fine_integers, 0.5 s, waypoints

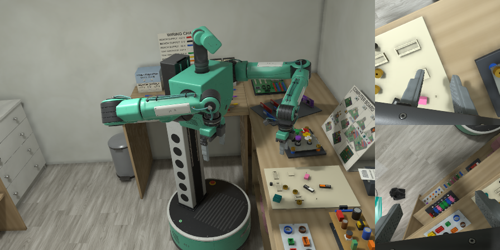R 383 -455 358, 0 0 -100, 0 100 0, 110. L 516 -36 126, -1 1 -100, 3 100 1, 40. Base. Camera 935 -1310 1085, -53 68 -51, 82 56 -11
38279,-45524,35791,-16,-31395,-6,11000,51567,-3628,12570,-397,-31315,-92,3963,0,0,0

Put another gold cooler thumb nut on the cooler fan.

38281,-45484,35774,-17,-31408,-10,11000,57472,-16338,9439,-52,-31393,-108,3963,18,19,-2
